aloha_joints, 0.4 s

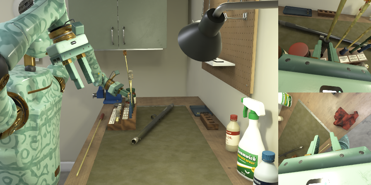R joints 156 58 -86 124 -105 135 -124, 325 -238 1263, 37 0 -93, -53 -82 -22, 32. L joints -10 134 -61 96 56 75 16, 408 613 1034, 87 -22 -44, -25 -97 -2, 19. Torso joints 287. Base. Camera 489 -1041 1397, -2 98 -20, 100 2 -1
[-0.167, 2.333, -1.072, 1.684, 0.979, 1.314, 0.280, 0.17, 2.718, 1.006, -1.496, 2.157, -1.834, 2.350, -2.158, 0.29, 0.287, 0.000, 0.000, 0.000]

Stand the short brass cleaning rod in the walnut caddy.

[-0.183, 2.283, -1.044, 1.663, 0.994, 1.284, 0.250, 0.00, 2.714, 0.998, -1.497, 2.153, -1.835, 2.346, -2.154, 0.29, 0.287, 0.000, 0.000, 0.000]
